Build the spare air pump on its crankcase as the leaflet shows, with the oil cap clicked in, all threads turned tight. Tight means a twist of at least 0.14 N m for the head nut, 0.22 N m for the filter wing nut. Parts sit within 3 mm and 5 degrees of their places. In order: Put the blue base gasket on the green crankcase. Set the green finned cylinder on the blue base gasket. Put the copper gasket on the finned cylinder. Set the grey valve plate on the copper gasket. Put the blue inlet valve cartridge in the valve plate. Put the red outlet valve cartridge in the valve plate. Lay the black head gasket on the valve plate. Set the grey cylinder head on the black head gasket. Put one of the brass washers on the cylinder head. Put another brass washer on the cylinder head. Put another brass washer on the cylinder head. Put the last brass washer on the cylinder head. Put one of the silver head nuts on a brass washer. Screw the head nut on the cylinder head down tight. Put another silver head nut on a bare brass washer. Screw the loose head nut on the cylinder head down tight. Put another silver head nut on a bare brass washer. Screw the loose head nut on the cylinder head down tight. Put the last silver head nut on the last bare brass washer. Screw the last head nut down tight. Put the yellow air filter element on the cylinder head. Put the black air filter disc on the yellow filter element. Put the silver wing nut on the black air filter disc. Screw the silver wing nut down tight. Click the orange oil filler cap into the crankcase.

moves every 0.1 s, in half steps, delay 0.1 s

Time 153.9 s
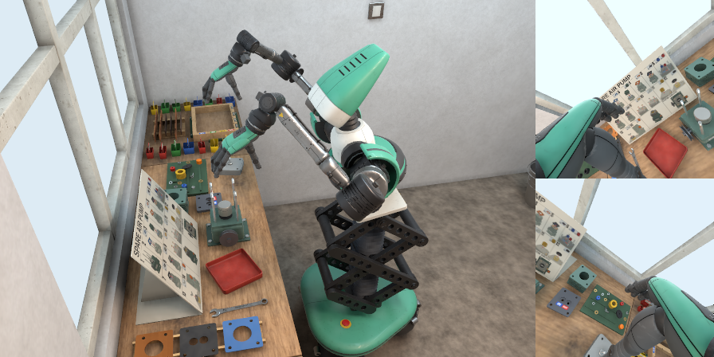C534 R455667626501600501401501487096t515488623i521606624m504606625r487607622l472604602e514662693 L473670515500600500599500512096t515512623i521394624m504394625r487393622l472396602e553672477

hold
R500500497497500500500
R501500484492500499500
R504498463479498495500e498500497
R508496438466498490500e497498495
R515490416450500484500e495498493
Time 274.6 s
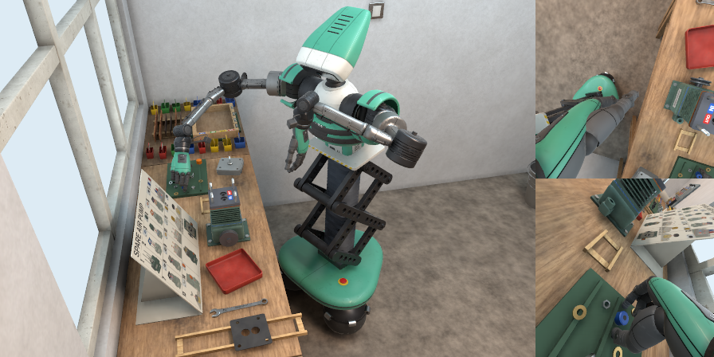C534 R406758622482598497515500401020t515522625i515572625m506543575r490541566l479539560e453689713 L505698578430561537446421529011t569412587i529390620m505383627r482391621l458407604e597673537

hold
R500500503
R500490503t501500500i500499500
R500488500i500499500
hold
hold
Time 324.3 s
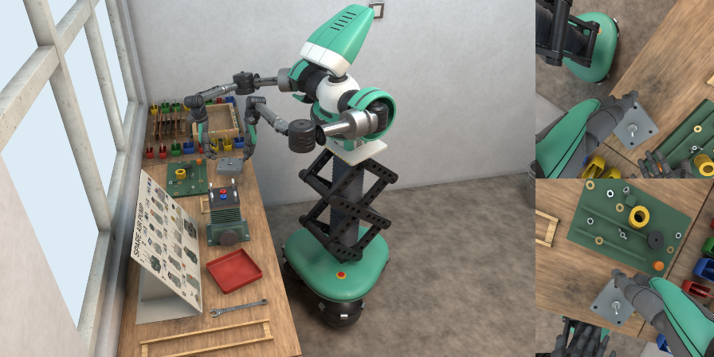C534 R443736660580559491442581506010t568588586i529609619m505617627r482610621l458593605e467696733 L459736658419558508442419506011t569412587i529390620m506383627r482390621l459407604e523687587

hold
hold
hold
R502498499
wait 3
Re497486500
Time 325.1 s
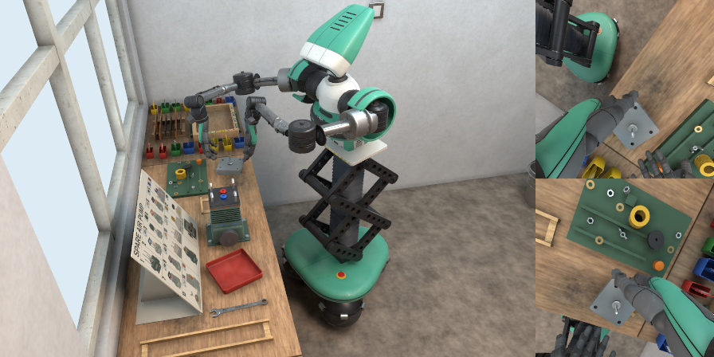C534 R443736659580559491442581506010t568588586i529609619m505617627r482610621l458593605e467696733 L459736658419559508442419506011t569412587i529390620m506383627r482390621l459407604e523687587

R500500497e497470502
Re497460502
Re498456504
Re498454501
Re499456498
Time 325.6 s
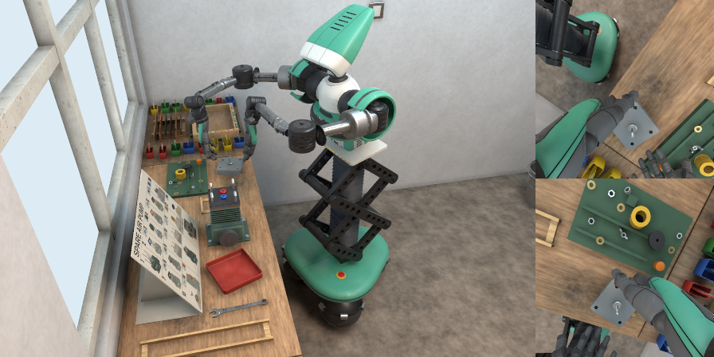C534 R443736659581559491442581506010t568588586i529609619m505617627r482610621l458593605e467689733 L459736658419559508442419506011t569412587i529390620m506383627r482390621l459407604e523687587

Re500456497
Re501458494
Re501456492
R501498502503500500500e503456491
R503500500e502458486
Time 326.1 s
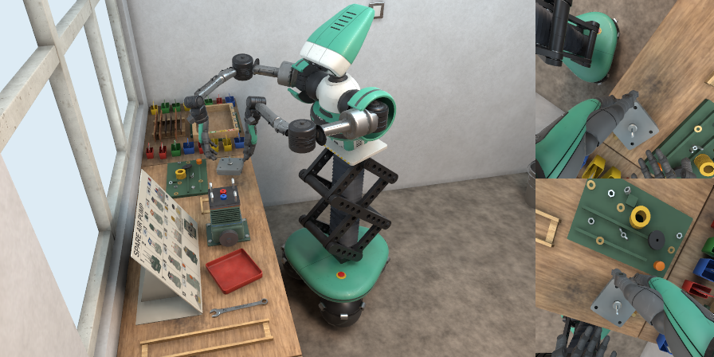C534 R443736659581559490442581506010t568588586i529609619m505617627r482610621l458593605e467677732 L459736658419559508442419506011t569412587i529390620m506383627r482390621l459407604e524687587

R502500499500498500500e504454485
Re507458485 Le501494502
R500498500
hold
hold
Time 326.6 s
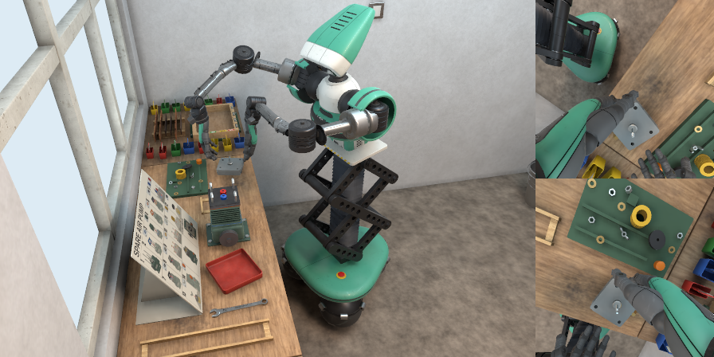C534 R443736659581559491442581506010t568588586i529609619m505617627r482610621l458593605e468667729 L459736658419559508442419506011t569412587i529390620m506383627r482390621l459407604e524687587

hold
hold
R500522503 L500522500
R498546504500502500500e494532502 L498546501500502500500
R500556503 L496556501
